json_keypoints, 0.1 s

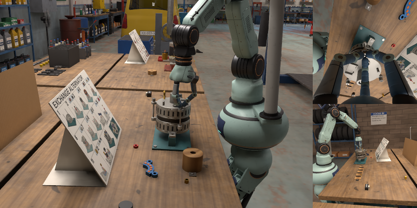R 307 349 174, 0 1 -100, 100 -7 0, 7, tips 0 -11 143, 11 5 145, -10 7 144. Base. Camera 358 1418 536, 4 -95 -32, -100 -5 3
{"arm": {"points": [306.3, 348.2, 294.2, 293.4, 350.0, 174.2, 320.1, 348.0, 174.3], "thumb": [0.0, -10.6, 143.5], "index": [10.7, 5.3, 144.6], "middle": [-9.7, 6.5, 144.3]}, "base": [0.0, 0.0, 0.000]}

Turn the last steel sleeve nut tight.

{"arm": {"points": [306.1, 348.9, 291.6, 281.9, 351.5, 171.5, 331.1, 347.7, 171.7], "thumb": [0.0, -23.5, 147.0], "index": [18.7, 11.1, 147.0], "middle": [-19.1, 11.0, 146.8]}, "base": [0.0, -0.1, 0.000]}
